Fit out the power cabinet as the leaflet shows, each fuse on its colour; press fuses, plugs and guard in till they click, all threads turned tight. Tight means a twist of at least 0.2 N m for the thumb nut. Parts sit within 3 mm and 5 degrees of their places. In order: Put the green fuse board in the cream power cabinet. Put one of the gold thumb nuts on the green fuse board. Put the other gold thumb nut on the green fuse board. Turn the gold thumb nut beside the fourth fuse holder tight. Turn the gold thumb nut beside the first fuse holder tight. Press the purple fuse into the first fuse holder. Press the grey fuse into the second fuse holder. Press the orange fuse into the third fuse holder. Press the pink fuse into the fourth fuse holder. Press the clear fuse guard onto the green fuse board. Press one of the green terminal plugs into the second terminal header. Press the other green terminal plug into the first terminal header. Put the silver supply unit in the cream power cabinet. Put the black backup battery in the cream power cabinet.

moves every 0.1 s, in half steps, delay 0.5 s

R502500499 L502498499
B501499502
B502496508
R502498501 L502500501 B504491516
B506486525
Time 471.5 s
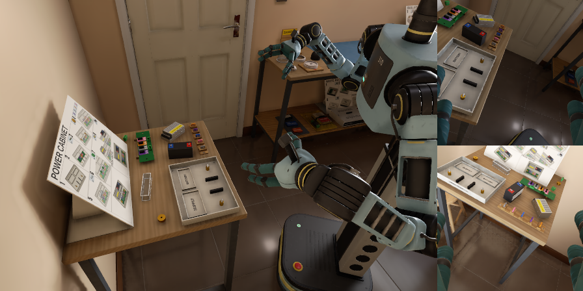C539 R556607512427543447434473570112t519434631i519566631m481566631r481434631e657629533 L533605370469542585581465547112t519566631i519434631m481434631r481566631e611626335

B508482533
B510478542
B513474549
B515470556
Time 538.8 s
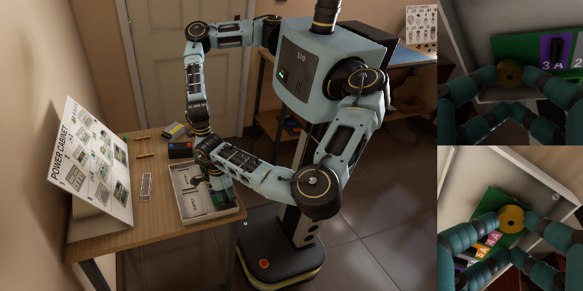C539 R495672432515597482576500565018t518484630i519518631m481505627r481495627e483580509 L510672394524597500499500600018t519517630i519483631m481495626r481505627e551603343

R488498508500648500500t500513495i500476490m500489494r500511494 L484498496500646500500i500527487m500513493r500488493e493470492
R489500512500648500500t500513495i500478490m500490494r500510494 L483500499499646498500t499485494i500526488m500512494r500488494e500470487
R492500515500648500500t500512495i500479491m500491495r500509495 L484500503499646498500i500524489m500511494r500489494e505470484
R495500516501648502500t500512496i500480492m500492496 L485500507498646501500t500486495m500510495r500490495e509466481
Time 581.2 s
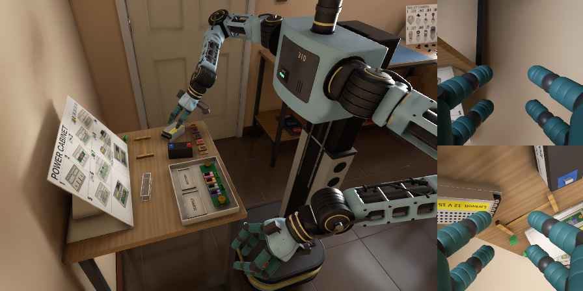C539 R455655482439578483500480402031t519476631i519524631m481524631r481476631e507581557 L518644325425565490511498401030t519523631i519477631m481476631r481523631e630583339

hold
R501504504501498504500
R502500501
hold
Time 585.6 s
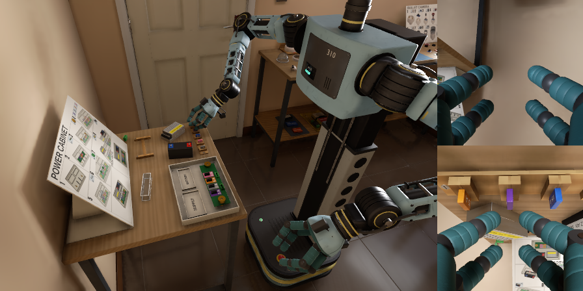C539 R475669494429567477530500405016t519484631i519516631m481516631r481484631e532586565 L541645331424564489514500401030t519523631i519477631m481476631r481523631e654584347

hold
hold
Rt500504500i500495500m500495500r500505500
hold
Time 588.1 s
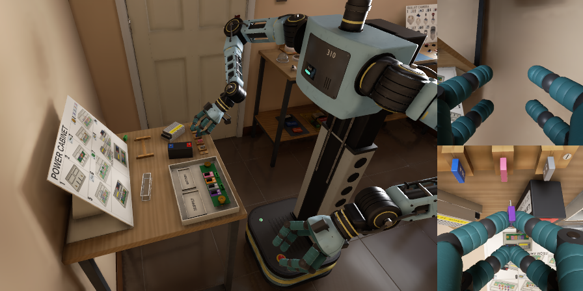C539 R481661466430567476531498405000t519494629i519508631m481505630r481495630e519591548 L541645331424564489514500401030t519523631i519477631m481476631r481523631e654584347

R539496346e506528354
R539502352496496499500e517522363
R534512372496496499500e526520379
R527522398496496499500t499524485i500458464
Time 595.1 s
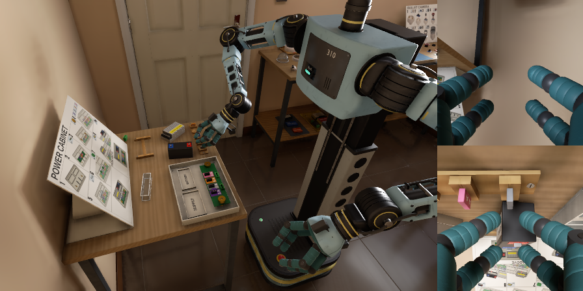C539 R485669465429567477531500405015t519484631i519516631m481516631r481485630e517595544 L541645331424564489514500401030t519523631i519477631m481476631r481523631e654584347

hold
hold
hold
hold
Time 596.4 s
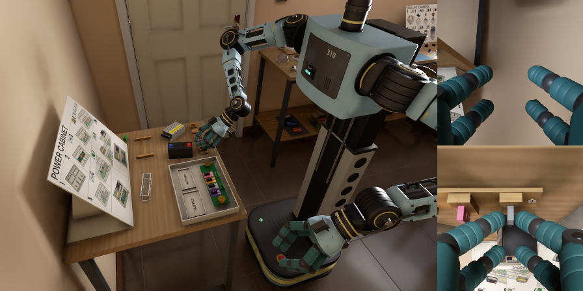C539 R485673465429567477531500405003t518491631i519510631m481510631r481489630e518597543 L541645331424564489514500401030t519523631i519477631m481476631r481523631e654584347

Rt500513494i500481491m500484491r500516491
Rt500523487i500467479m500470478r500530478
Rt500529481i500459467m500462467r500538467
R502488499r500537468
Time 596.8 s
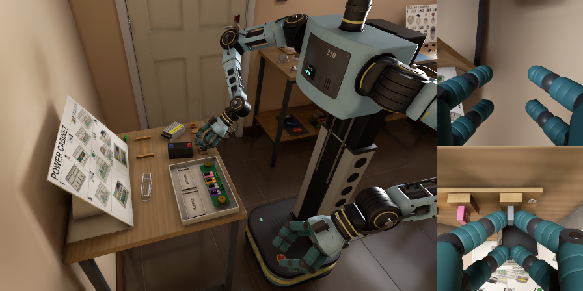C539 R485673465429567477531500405004t518490631i519511631m481507631r481493631e518597543 L541645331424564489514500401030t519523631i519477631m481476631r481523631e654584347

R503466497t500527482r500536469
R506448473498498501500e486480490
R512440436496498499500e475486459
R519446396496498499500e465502421
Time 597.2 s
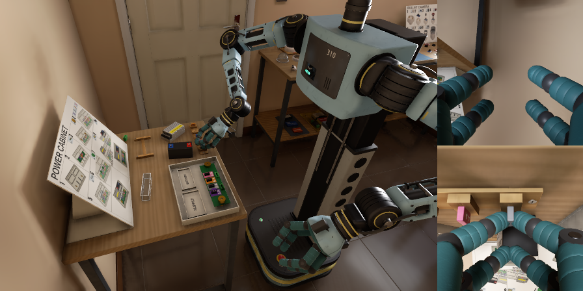C539 R485673465429567477531500405000t518493630i519508631m481505630r481495630e518597543 L541645331424564489514500401030t519523631i519477631m481476631r481523631e654584347

R523456370496498499500e466514393
R525468356496498499500e471522377
R529476353496496499500e481522370
R530484357496496499500e492522371
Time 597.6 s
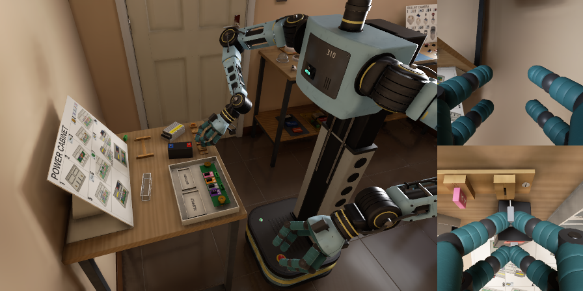C539 R485666460429567476531499405000t518493630i519508630m481504630r481495630e516595541 L541645331424564489514500401030t519523631i519477631m481476631r481523631e655584347

R530490363496496499500e504520375
R525504382495498497500e514522389
R520518402493498498500e519522413
R514532435
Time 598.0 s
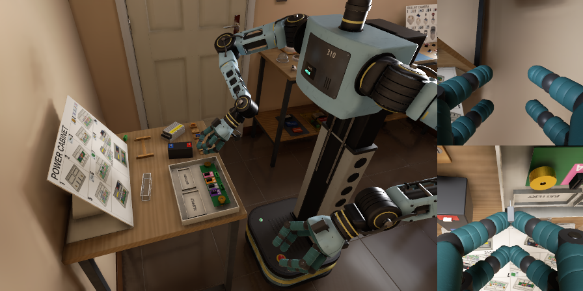C539 R489660437430567474532497405000t518493630i519508631m481504630r481495630e511598521 L541645331424564489514500401030t519523631i519477631m481476631r481523631e654584347

R508534466
R503528491498498501500
R502518501
hold
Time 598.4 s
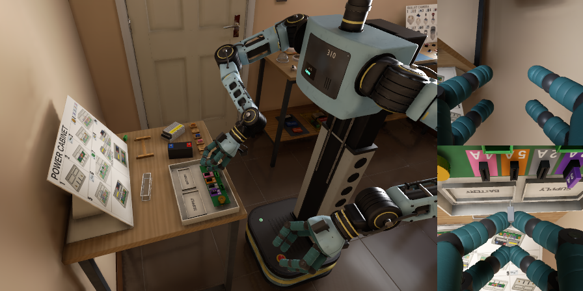C539 R494660415431567472533495406000t518493630i519508631m481504630r481495630e513601501 L541645331424564489514500401030t519523631i519477631m481476631r481523631e655584347

R501502504
hold
hold
hold
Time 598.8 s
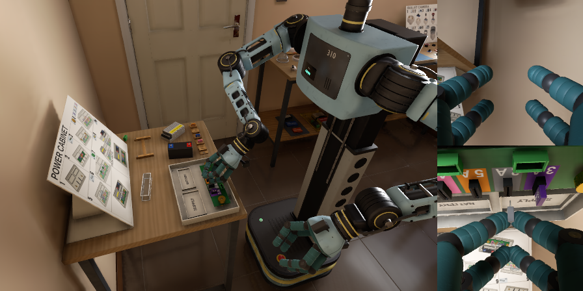C539 R495665410431566470534493406000t518493630i519508631m481504630r481495630e515604497 L541645331424564489514500401030t519523631i519477631m481476631r481523631e655584347

hold
R501498504
hold
hold
Rt500526483i500460466
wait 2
R501500502
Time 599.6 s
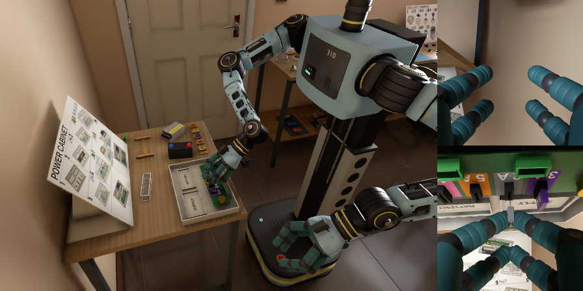C539 R495665410432566470534493406000t518493630i519508630m481504630r481495630e515604497 L541645331424564489514500401030t519523631i519477631m481476631r481523631e655584347

R501502502
R502506501
R502506501
R502506501
R501506502
R501508504
R501510502
R501510502
R501512502
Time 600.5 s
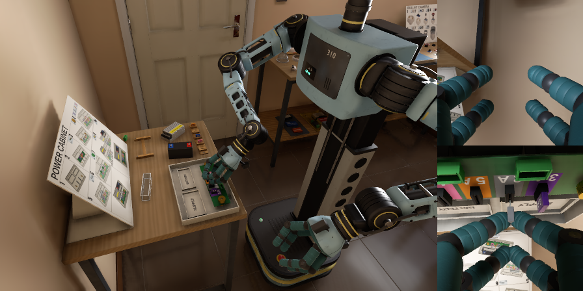C539 R495666410432566470534493406000t518493630i519508630m481504630r481495630e515605497 L541645331424564489514500401030t519523631i519477631m481476631r481523631e655584347

R501512502
hold
hold
hold
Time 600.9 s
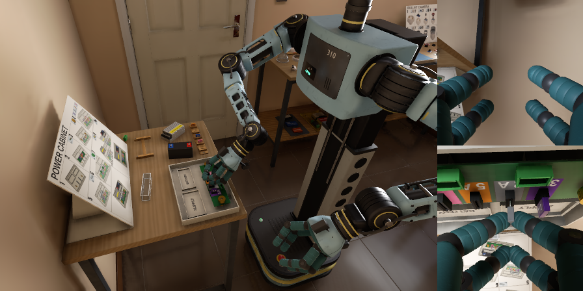C539 R495667410431566470534493406000t518493630i519508630m481504630r481495630e516606497 L541645331424564489514500401030t519523631i519477631m481476631r481523631e655584347

hold
R499510502
R499514502
R499518502
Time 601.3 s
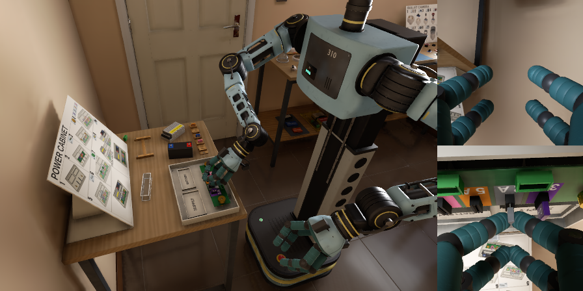C539 R495668410431566470534493406000t518493630i519508630m481504630r481495630e516606497 L542645331424564489514500401030t519523631i519477631m481476631r481523631e654584347

R499520502
R499512502
R499506504
R499502502t501527483i500460468
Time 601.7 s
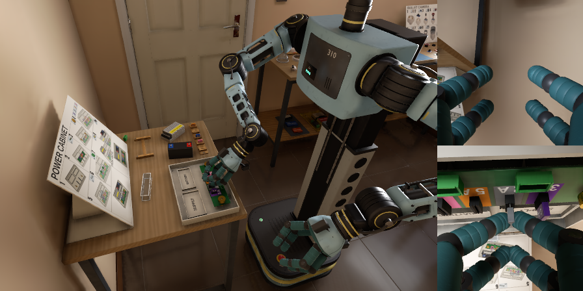C539 R495668410432566470534493406000t518494630i519508630m481504630r481495630e516606497 L542645331424564489514500401030t519523631i519477631m481476631r481523631e654584347

R499498502
hold
hold
hold
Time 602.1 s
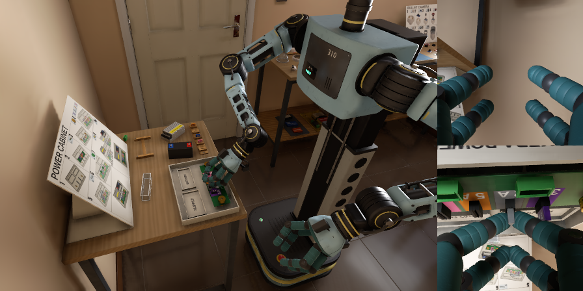C539 R495669410431566470534493406000t518494629i519508630m481504630r481495630e516606497 L542645331424564489514500401030t519523631i519477631m481476631r481523631e654584347

R501498504t500515492i500477487m500479487r500521487
Rt499500500i500500499m500501500r500501500
R501496502t500498500i500502500m500502500r500498500
Rt500496500i500503500m500504500r500496500
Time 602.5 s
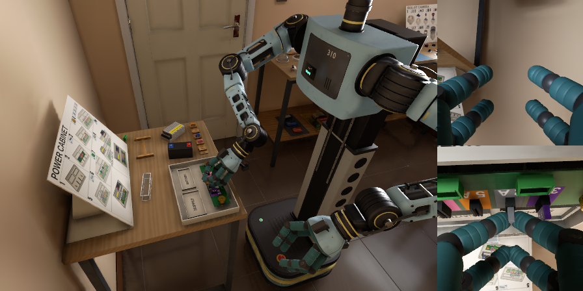C539 R495669410432567470534493406000t519494630i519508631m481504630r481495630e516606497 L541645331424564489514500401030t519523631i519477631m481476631r481523631e654584347

R501494502t500493500i500505500m500507500r500493500
R501494502t500492501i500506500m500507501r500493501
R501492502t500495501i500503500m500506501r500494501
R501486504
R499468511m500502500
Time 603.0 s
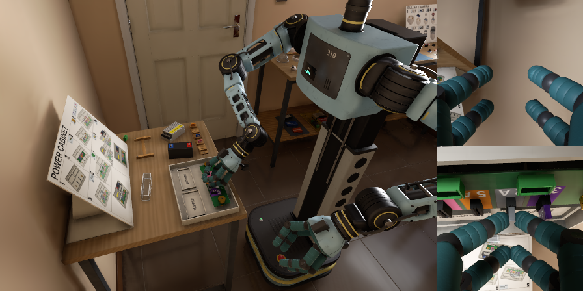C539 R495669410432567470534493406004t518492630i519511631m481507631r481493630e516606497 L541645331424564489514500401030t519523631i519477631m481476631r481523631e655584347

R496452526r500498500
R486450563502502501500e474466558
R477460603e474462592
R469474633504502501500e480462619
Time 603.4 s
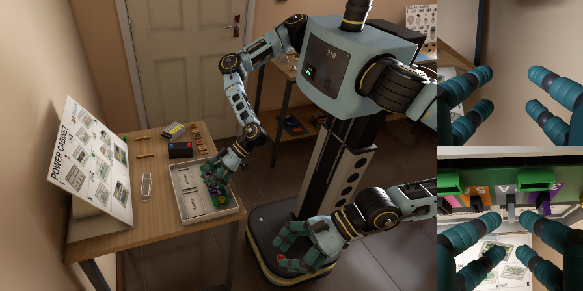C539 R495668410432566470534493406016t518484631i519516631m481514631r481486631e516606497 L541645331424564489514500401030t519523631i519477631m481476631r481523631e655584347

R466486648e493466634
R466494650504504501500e506468636
R466498650e518464635
R466502650
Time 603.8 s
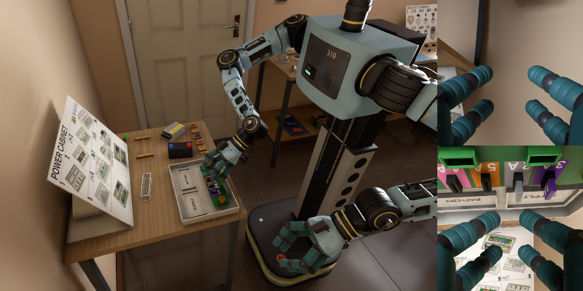C539 R493660416431566470534494406016t518484631i519516631m481516631r481484631e512601506 L541645331424564489514500401030t519523631i519477631m481476631r481523631e655584347

R466504650502502501500
R466504650502502501500
R466506650
R466508650502502501500
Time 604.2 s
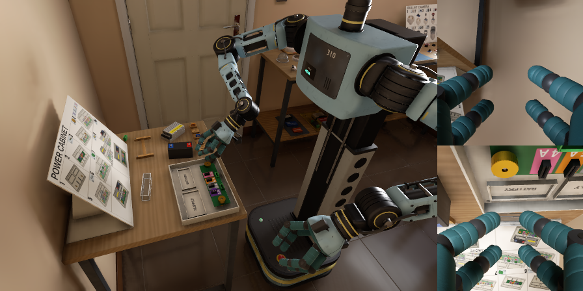C539 R487658440431567472533495406016t518484631i519516631m481516631r481484631e511595529 L541645331424564489514500401030t519523631i519477631m481476631r481523631e655584347

R468512648
R470514641504502501500
R471518630504504501500
R477526609
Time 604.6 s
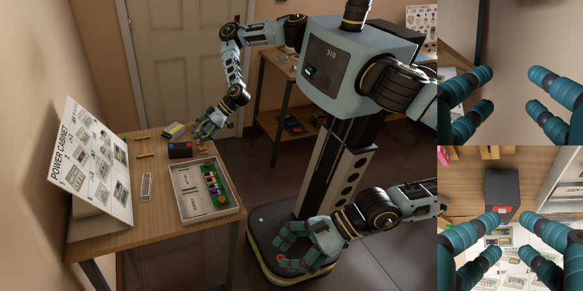C539 R481658466430567474533497406016t518484631i519516631m481516631r481484631e521589552 L541645331424564489514500401030t519523631i519477631m481476631r481523631e654583347

R482534585
R491538553
R496534526
R500522508
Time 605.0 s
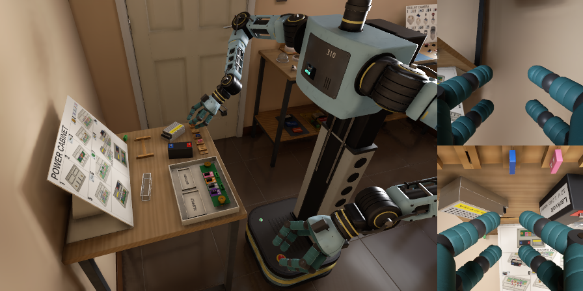C539 R475660491430567475532498405016t518484631i519516631m481516631r481484631e535583568 L541645331424564489514500401030t519523631i519477631m481476631r481523631e654584347

hold
hold
hold
hold
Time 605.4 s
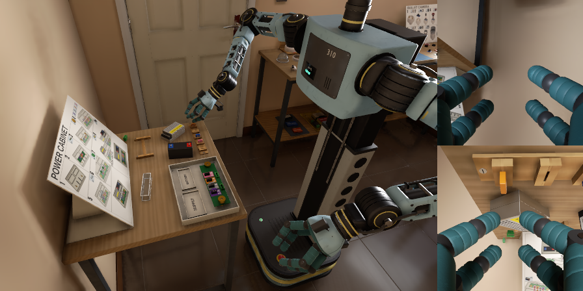C539 R472666505429567477531499405016t518484631i519516631m481516631r481484631e539583570 L541645331424564489514500401030t519523631i519477631m481476631r481523631e654584347

hold
R502502499502502501500
R501506498502504501500
R502512499e484502490
R502516499
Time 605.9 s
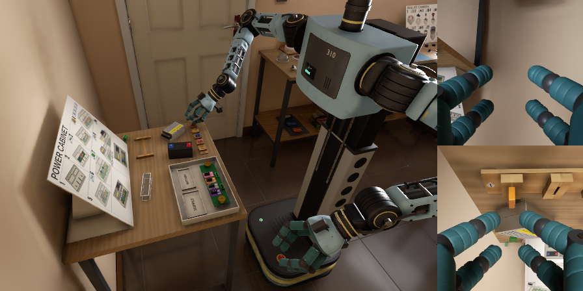C539 R472668505429567477530499405016t518484631i519516631m481516631r481484631e539583570 L541645331424564489514500401030t519523631i519477631m481476631r481523631e654584347

R502518501
R502518501
R502512499
hold
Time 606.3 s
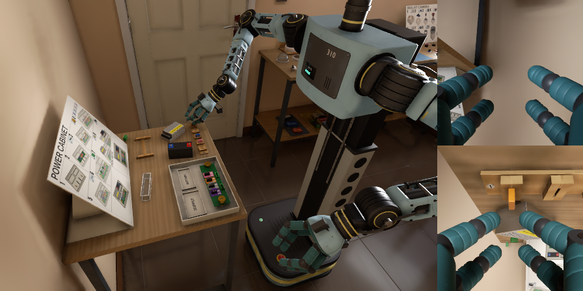C539 R472669505429567479529501404016t518484631i519516631m481516631r481484631e538584569 L541645331424564489514500401030t519523631i519477631m481476631r481523631e654584347

hold
R502500501
hold
Rt500504500i500495500m500495500r500505500
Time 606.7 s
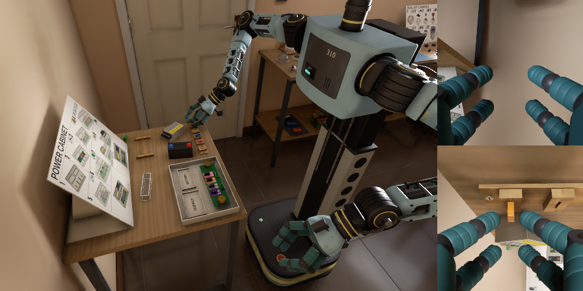C539 R472673505429567479529501404016t518484631i519516631m481516631r481484631e536585568 L541645331424564489514500401030t519523631i519477631m481476631r481523631e654584347

hold
Rt500504500i500495500m500495500r500505500
Rt500504500i500495500m500495500r500505500
Rt500504500i500495500m500495500r500505500
Rt500504500i500495500m500495500r500505500
Rt501500500i500499500m500497500
Rt500511495i500482491m500484492r500516492
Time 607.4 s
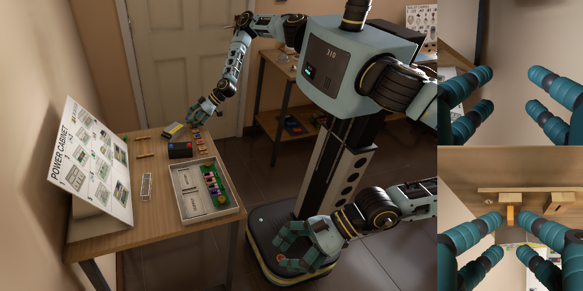C539 R472673505429567479529501404009t518487631i519512631m481512631r481488631e536585568 L541645331424564489514500401030t519523631i519477631m481476631r481523631e654584347

Rt500521488i500467478m500470479r500530479
Rt500528481i500459465m500462466r500538466
R501494502t500526482m500463467r500537467
R503476497t500525483i500458465m500463468r500537468
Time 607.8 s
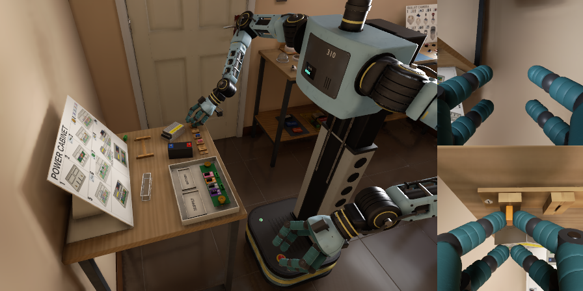C539 R472673505429567479529501404003t518490631i519509632m481507631r481492631e536585568 L541645331424564489514500401030t519523631i519477631m481476631r481523631e654584347

R505456484t500525484
R515446445498498499500
R524448401496496499500
R531458367496496499500
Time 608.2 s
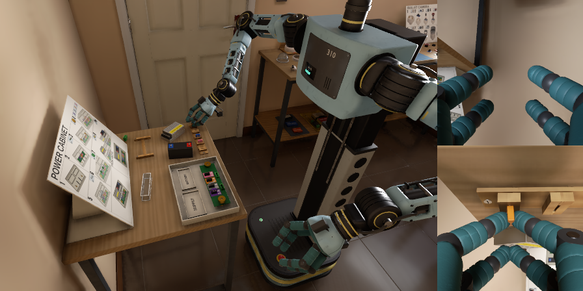C539 R472673504429567479529501404000t518493629i519508631m481504630r481495630e536585568 L541645331424564489514500401030t519523631i519477631m481476631r481523631e654584347

R534468350e418526423
R537476347498498499500e412530401
R538480344496498499500e414528388
R539484346496496499500
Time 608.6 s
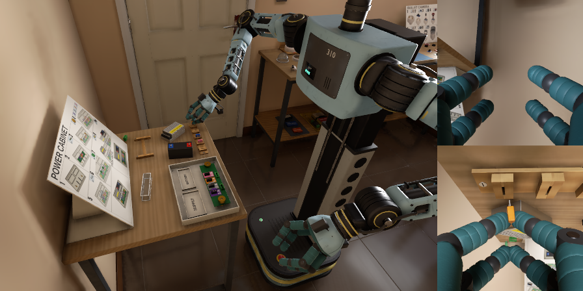C539 R473666500429567478529500404000t518493629i519508631m481504630r481495630e535584567 L541645331424564489514500401030t519523631i519477631m481476631r481523631e654584347

R539486346
R539490346496496499500
R539492346e463536359
R538496350496496499500i500458464e478532358
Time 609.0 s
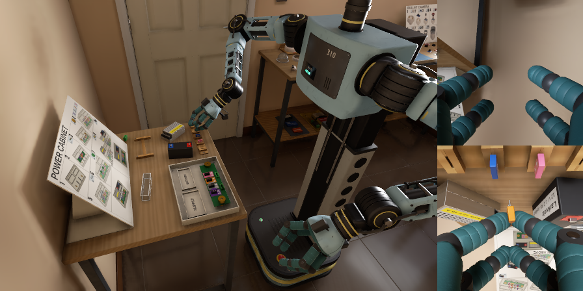C539 R479661474430567476531498405000t518494629i519508631m481504630r481495630e521589552 L541645331424564489514500401030t519523631i519477631m481476631r481523631e654584347

R536502357e490528365
R532514379496496499500e505528386
R525524405496496499500
R516532443
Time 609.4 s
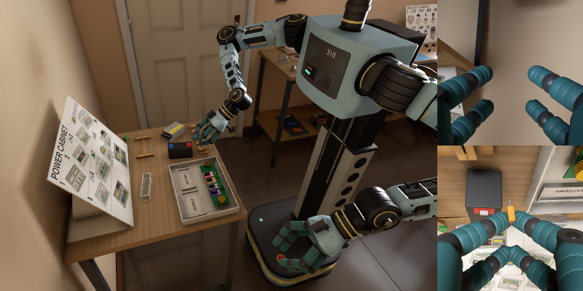C539 R485659447430567474532496405000t518494629i519508631m481504630r481495630e512595529 L541645331424564489514500401030t519523631i519477631m481476631r481523631e654584347

R507532475
R501524496
hold
hold
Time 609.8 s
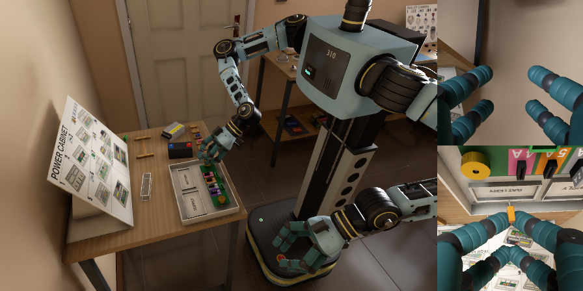C539 R491660423431567472533495406000t518494629i519508631m481504630r481495630e511600508 L541645331424564489514500401030t519523631i519477631m481476631r481523631e655583347

Rt500524485i500458463
hold
hold
R501502504
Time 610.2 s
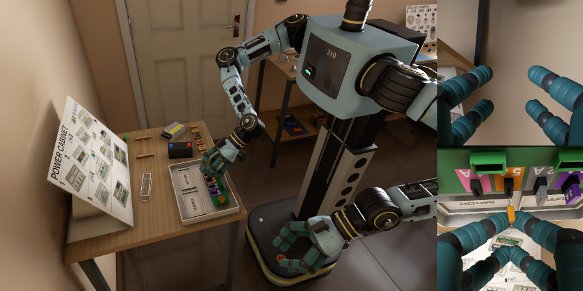C539 R492665417431566470534494406000t518494629i519508631m481504630r481495630e513603504 L541645331424564489514500401030t519523631i519477631m481476631r481523631e655583347

R499504502
R499506502
R501506502
R501508502
R502508501
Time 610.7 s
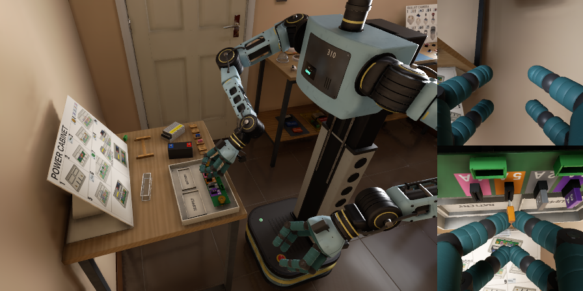C539 R492665417432566470535493406000t518493629i519508631m481504630r481495630e513603504 L541645331424564489514500401030t519523631i519477631m481476631r481523631e654583347

R501510502
R501510504
R501512504
R501512504
